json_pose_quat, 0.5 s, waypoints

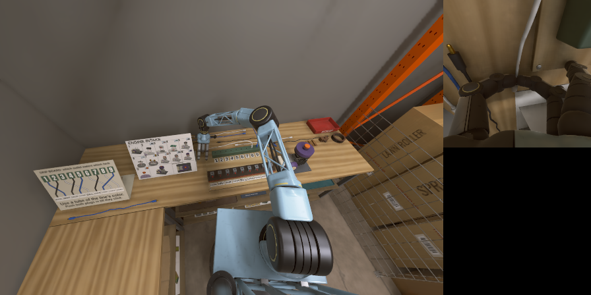R 730 405 14, -20 14 -97, -97 -16 18, 0, tips 0 -12 159, 30 101 173, 0 8 161, -30 98 174. Base. Head 3 53. Camera 14 207 1004, 60 3 -80, 5 -100 0
{"arm": {"position": [0.730, 0.405, 0.014], "rotation": [0.013, 0.750, -0.649, -0.123], "gripper": 0.000, "thumb": [0.000, -0.012, 0.159], "index": [0.030, 0.101, 0.173], "middle": [0.000, 0.008, 0.161], "ring": [-0.030, 0.098, 0.174]}, "base": [0.000, 0.000, 0.000], "head": [0.054, 0.925]}

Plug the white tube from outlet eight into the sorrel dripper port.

{"arm": {"position": [0.730, 0.405, 0.012], "rotation": [0.010, 0.751, -0.649, -0.120], "gripper": 0.026, "thumb": [0.000, -0.026, 0.158], "index": [0.030, 0.125, 0.157], "middle": [0.000, 0.023, 0.160], "ring": [-0.030, 0.122, 0.160]}}
